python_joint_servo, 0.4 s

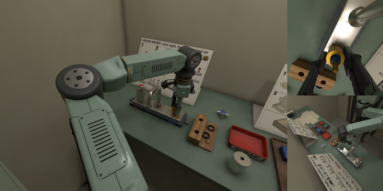R joints -70 110 89 102 70 88 -148, 699 146 75, 0 0 -100, 89 45 0, 39. Torso joints 583. Base. Head 31 40. Camera 229 44 523, 66 40 -64, 52 -86 0
arm.servo_j([-1.218, 1.921, 1.546, 1.773, 1.224, 1.529, -2.588])
arm.gripper.move(0.039)
torso.move(0.583)
base.move(0.000, 0.000, 0.000)
head.move(0.544, 0.691)

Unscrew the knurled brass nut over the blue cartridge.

arm.gripper.move(0.054)
